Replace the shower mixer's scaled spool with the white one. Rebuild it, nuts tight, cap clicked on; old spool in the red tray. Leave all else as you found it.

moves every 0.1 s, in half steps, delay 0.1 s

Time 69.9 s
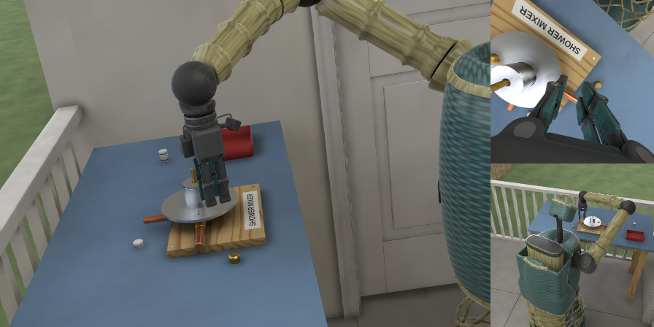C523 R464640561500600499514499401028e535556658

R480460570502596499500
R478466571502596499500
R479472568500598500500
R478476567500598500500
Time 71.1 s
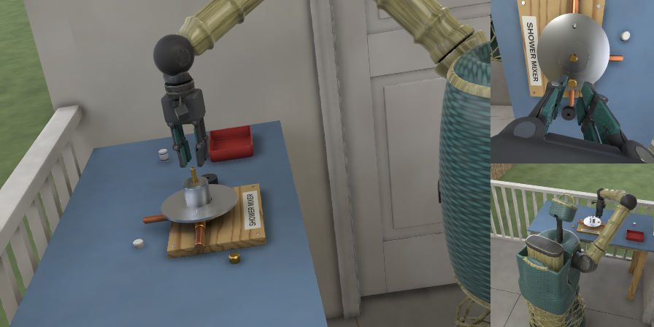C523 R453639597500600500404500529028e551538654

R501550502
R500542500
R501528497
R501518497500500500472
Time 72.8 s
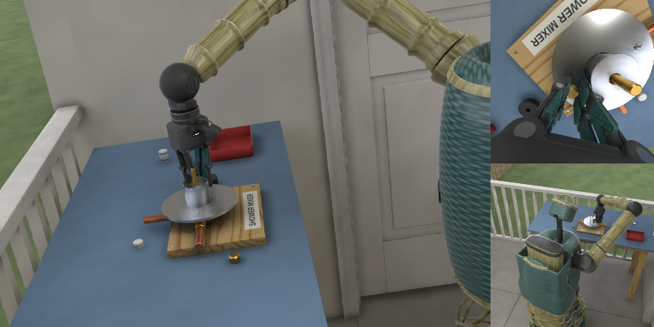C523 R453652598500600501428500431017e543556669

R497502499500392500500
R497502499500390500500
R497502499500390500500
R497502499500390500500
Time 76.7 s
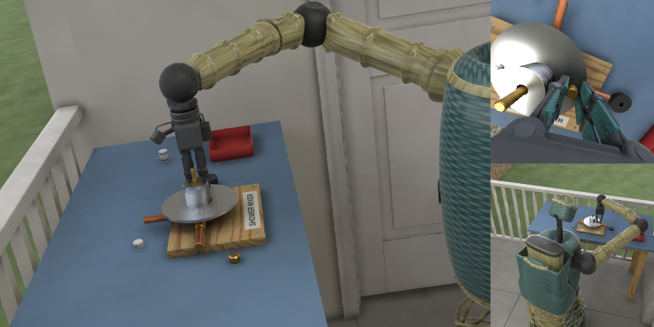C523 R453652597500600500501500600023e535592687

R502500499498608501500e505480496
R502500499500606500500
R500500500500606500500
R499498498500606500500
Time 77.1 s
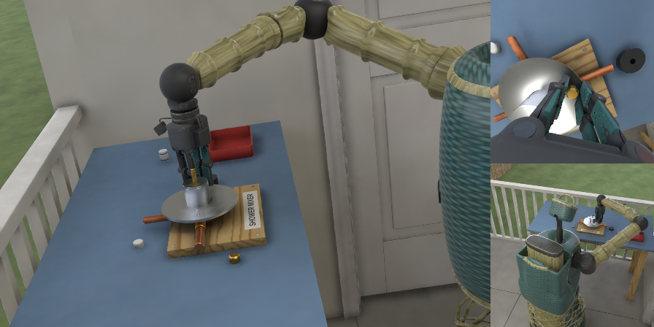C523 R453652597500600500579500561023e536585685

R499498498500608500500
R500500500500608500500
R500500500498606501500
R500498500498606501500e508474491
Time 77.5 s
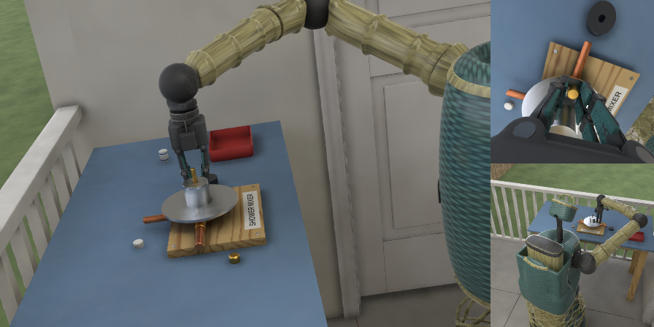C523 R453652597500600500600500495023e537580683

R502498499500606500500
R499500498500606500500
R501498497500608500500
R500498500500608500500
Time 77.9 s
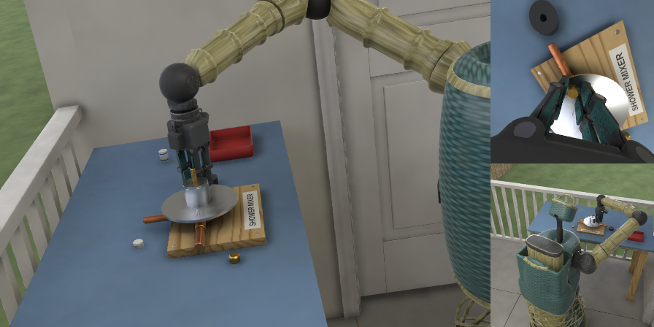C523 R453652597500600500559500419023e539571679

R500500500500606500500
R499500498500608500500
R501498497499610498500
R502498499500612500500
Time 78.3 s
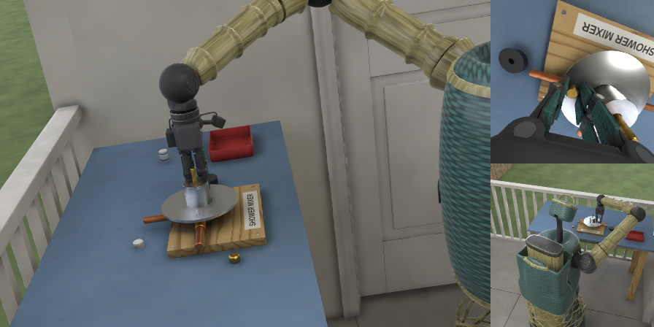C523 R453652597500600500483500402023e541562674

R500498500500612500500
R500498500500612500500
R499500498500612500500
R499500498500612500500
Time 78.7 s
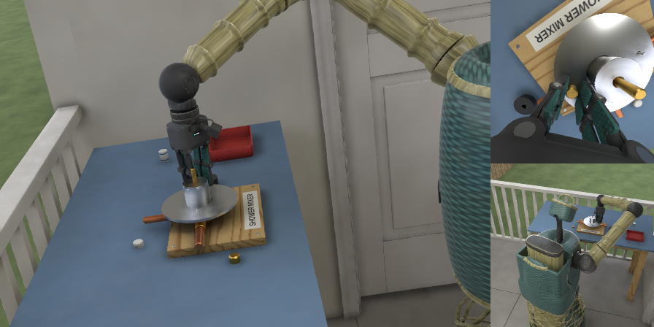C523 R453652597500600500421500438023e543555668

R499498498500612500500
R500498500500586500500
R500500500500542500500
R500500500
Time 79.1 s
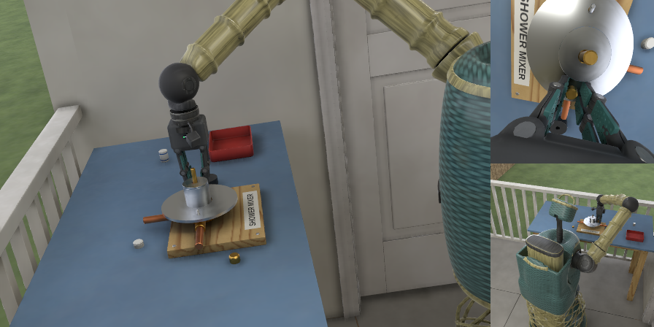C523 R453652597500600500401500514023e545545658

hold
hold
hold
R500500500500500500477
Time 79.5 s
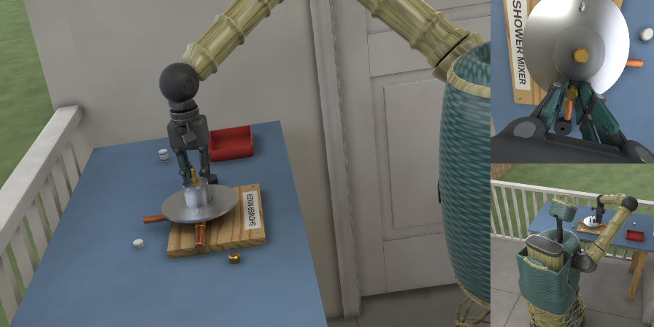C523 R453652597500600500401500515023e545545658

hold
hold
hold
R499500498500492500500
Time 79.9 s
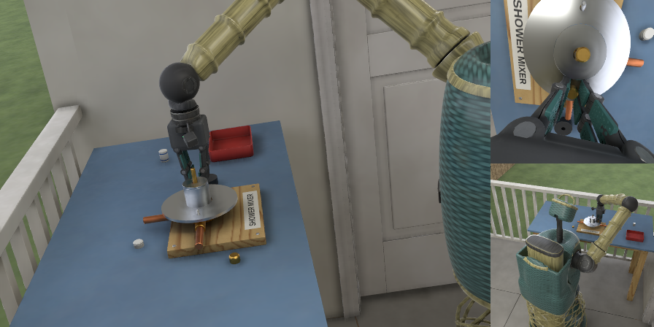C523 R453652598500600500401500515017e546545658

R499500498500454500500
R499500498500412500500
R499500498500390500500
R499500498498386501500
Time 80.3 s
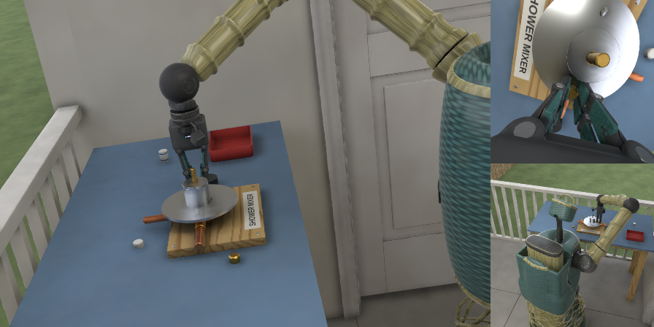C523 R453652598500600501404501472017e544551664

R497500499498386501500
R497500499498388501500
R497500499498388501500
R497500499498386501500
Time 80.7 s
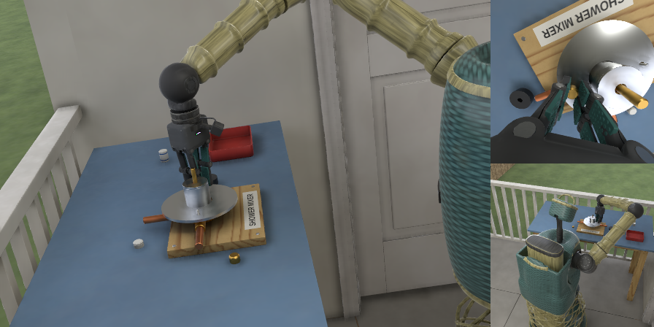C523 R454652598500600501447501415017e542559671

R497500499498388501500
R497500499498390501500
R497500499498392501500
R497500499498392501500
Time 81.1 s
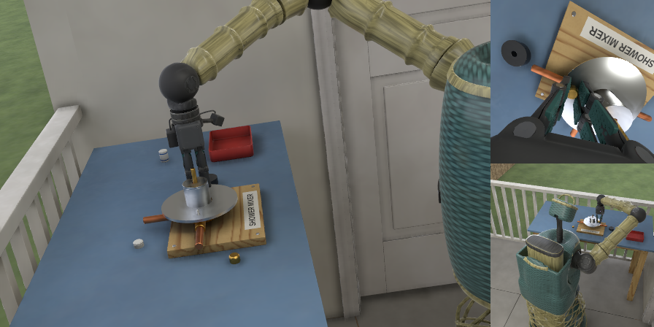C523 R453652598501600500536500407017e539571679

R497500499499392503500
R497500499499392503500
R497500499500392500500
R497500499500392500500
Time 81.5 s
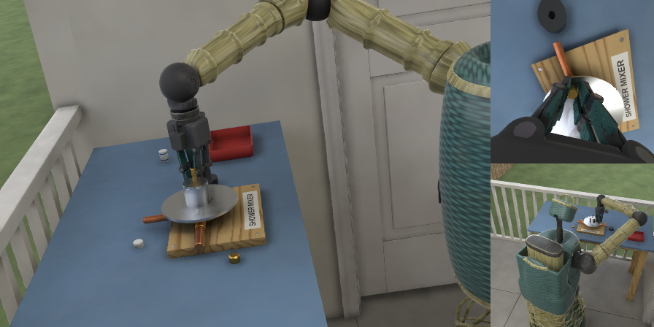C523 R453652597500600500587500451017e538576682

R499500498500392500500
R499500498498392501500e493540515
R499500498498392501500
R499500498500392500500
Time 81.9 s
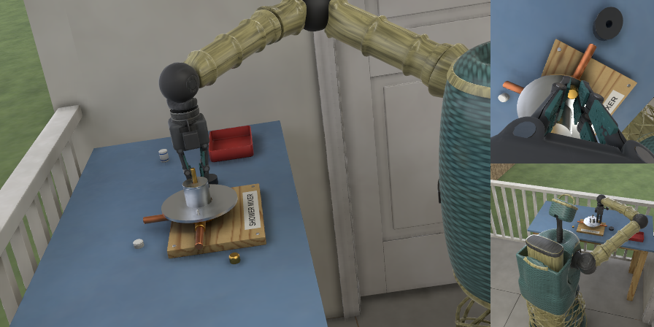C523 R453652597500600500593500538017e536585685

R499500498500392500500
R499500498500392500500
R500500500500392500500
R500500500498392501500
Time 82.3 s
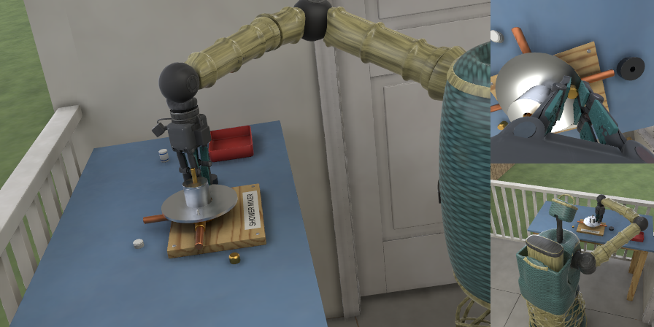C523 R453652597500600500546500589017e535589686

R500500500500392500500
R500500500500392500500e494532506
R500500500500404500500
R500500500500442500500
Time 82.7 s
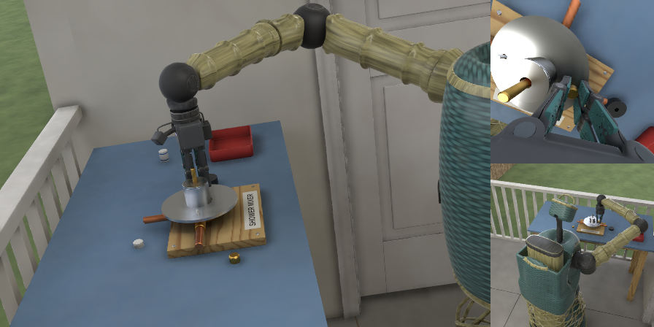C523 R453652597500600500460500591017e534597687

hold
hold
R498500501500500500510
R498500501500500500506
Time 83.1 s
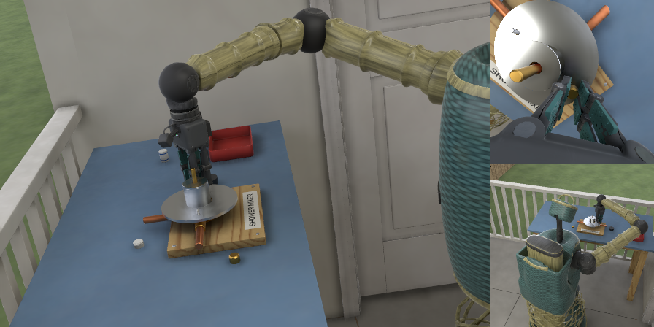C523 R453652597500600500445500584017e534597687

hold
hold
hold
R501500497500526500500
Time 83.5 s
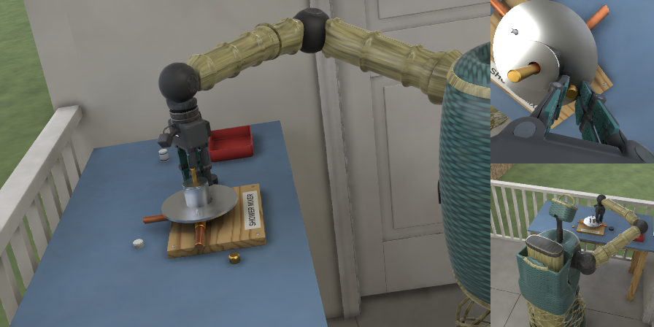C523 R453652597500600500445500584023e534597687

R501500497500568500500
R502498499500594500500
R502498499500604500500
R500500500500606500500
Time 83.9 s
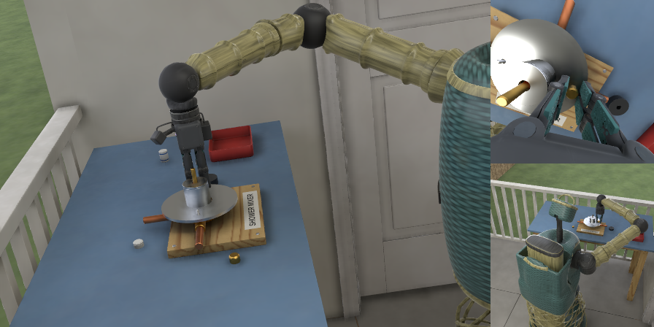C523 R453652597500600500504500600023e535593687

R499498498500606500500e505480496
R499498498500608500500
R500500500500608500500
R500500500500606500500
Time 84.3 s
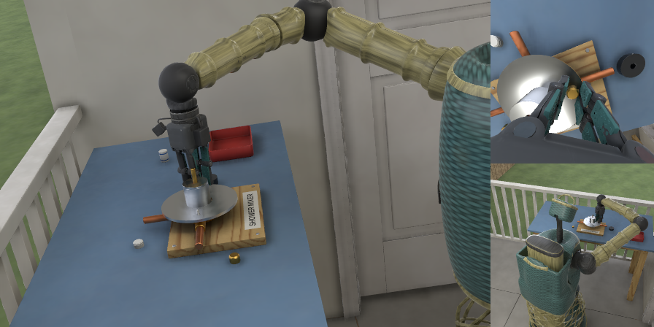C523 R453652597500600500567500574023e535589686

R500498500498606501500
R500498500498606501500
R502500499500608500500
R501498497500608500500e505472490
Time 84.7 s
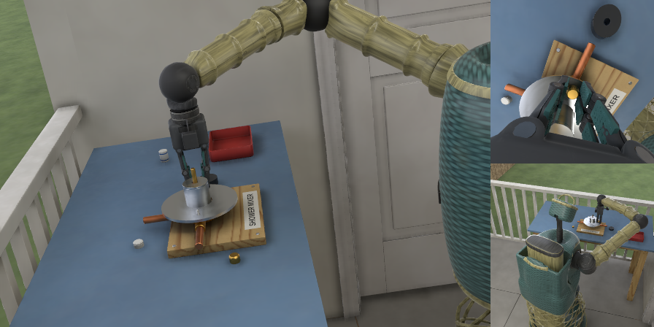C523 R453652597500600500600500494023e537580683

R499498498500606500500
R500500500500606500500
R500500500500606500500
R499498498500606500500
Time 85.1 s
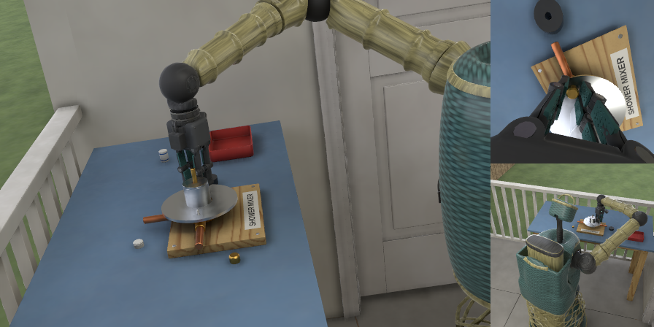C523 R453652597500600500573500431023e538576681

R502498499499608498500
R500500500500608500500
R499498498500608500500
R501498497500610500500
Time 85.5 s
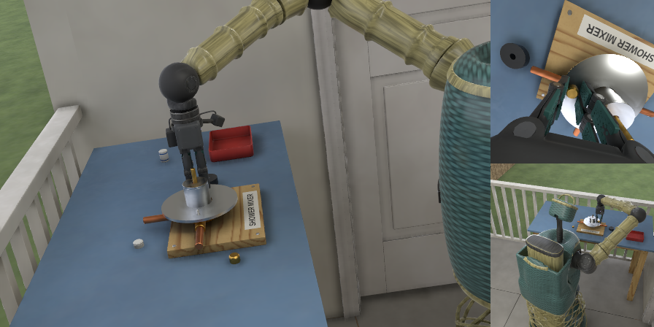C523 R453652597500600500491500400023e541565675

R500498500500612500500
R500500500500612500500
R499500498500612500500
R501498497500610500500
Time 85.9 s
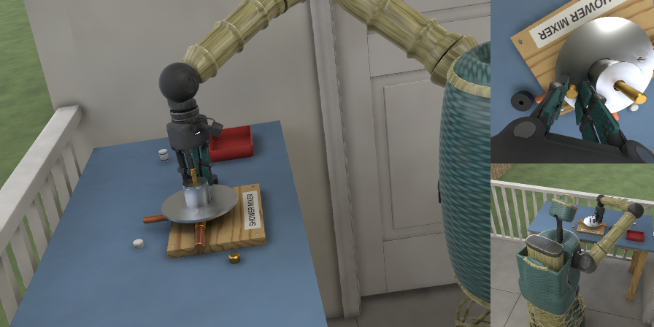C523 R453652597500600500420500440023e543555668

R501498497500582500500
R500498500500538500500
hold
hold
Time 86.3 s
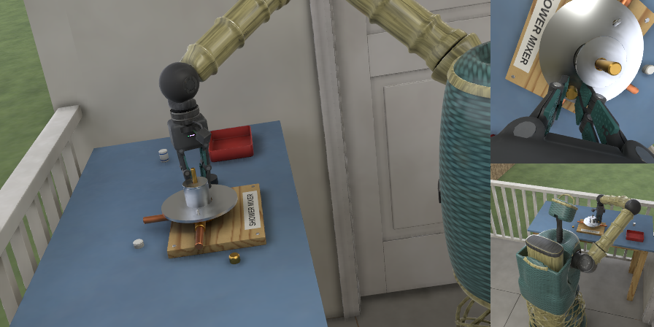C523 R453652597500600500404500474023e544551664

R502500499500500500500
hold
R500500500500500500477
hold
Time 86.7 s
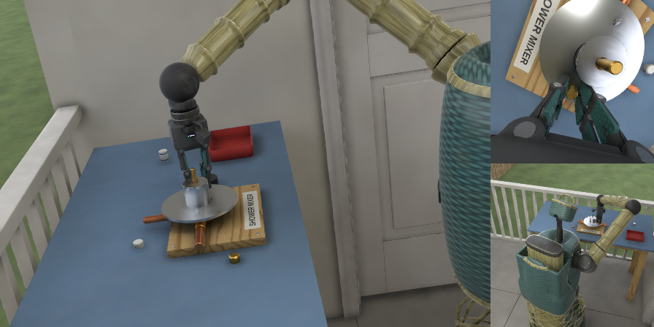C523 R453652597500600500403500474023e544551664

hold
hold
R499498496500488500500
R499498498500448500500
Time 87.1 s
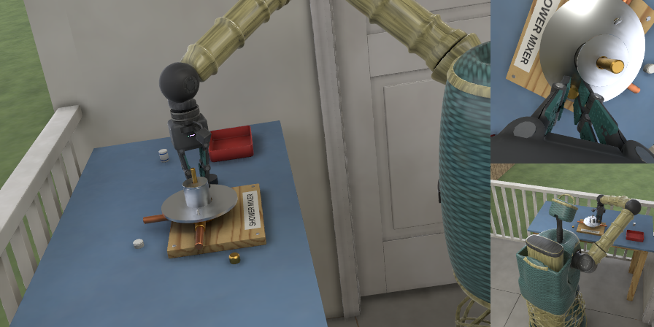C523 R453652598500600500404500473017e544551664

R499498498500408500500
R499498498500390500500
R499498498498388501500
R499498498498388501500
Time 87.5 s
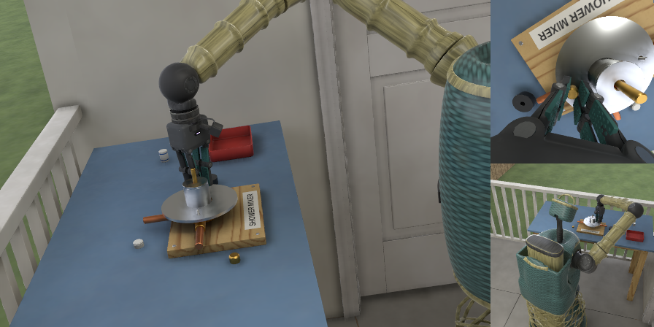C523 R454652598501600501449501414017e542560672

R499498498498388501500
R499498498498388501500
R499498498498390501500
R499498498498392501500
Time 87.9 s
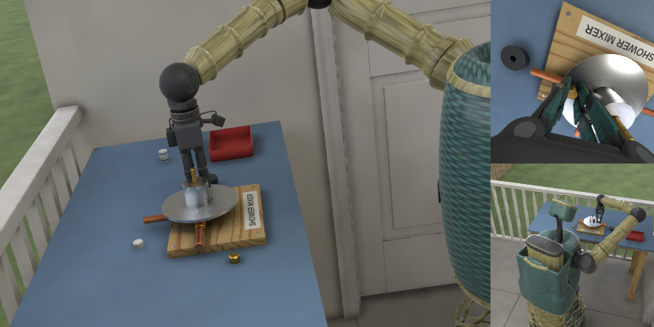C523 R453652598500600501519501402017e540567677

R499498498498394501500
R499498498498394501500
R499498498498392501500
R499498498498392501500e491542518
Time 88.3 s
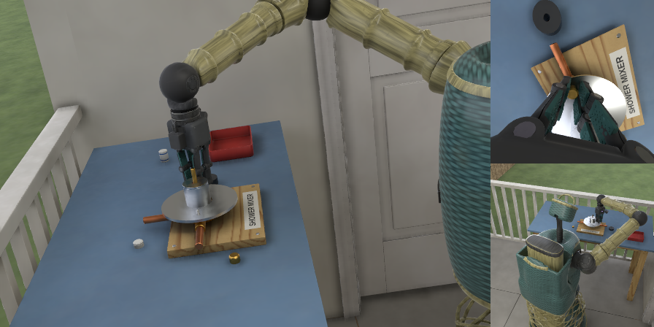C523 R453652597500600501583500445017e538575681

R499498498500394500500
R499498498500394500500
R499498498500392500500
R499498498500392500500
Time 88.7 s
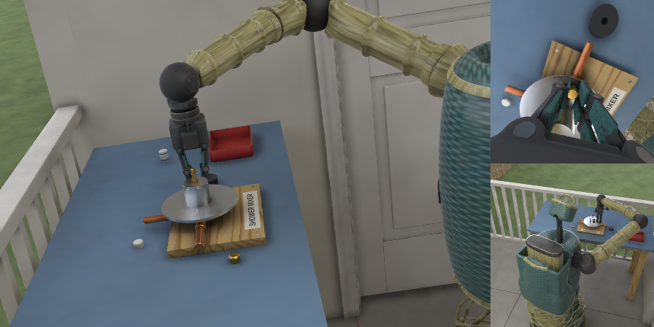C523 R453652597500600500595500531017e536584685

R499498498500394500500
R499498498500394500500
R500498500500392500500e492534509
R500498500500392500500
